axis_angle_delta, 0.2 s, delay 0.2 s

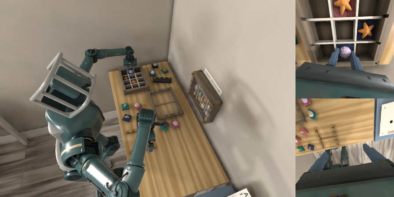R 358 -213 321, 0 0 -100, 0 -100 0, 110. L 440 584 45, 0 0 -100, -97 26 0, 35. Base. Camera 242 -619 1180, 17 60 -78, 96 -28 0

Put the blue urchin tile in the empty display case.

right position: 0.0 0.0 0.0
left position: 0.0 0.0 0.0; gripper: 5.0
base: 0.0 0.0 0.0
